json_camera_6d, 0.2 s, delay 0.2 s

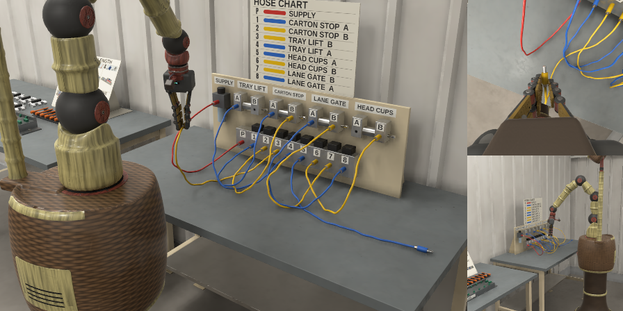R -167 -108 1755, 4 88 48, 97 8 -21, 13. Base. Camera 805, -2 -92 -38
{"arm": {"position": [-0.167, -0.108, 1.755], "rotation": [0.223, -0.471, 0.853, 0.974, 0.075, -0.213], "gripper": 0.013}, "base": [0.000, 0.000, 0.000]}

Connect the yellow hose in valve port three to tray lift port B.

{"arm": {"position": [-0.071, -0.128, 1.774], "rotation": [0.414, -0.440, 0.797, 0.908, 0.142, -0.394], "gripper": 0.000}, "base": [0.000, 0.000, 0.000]}
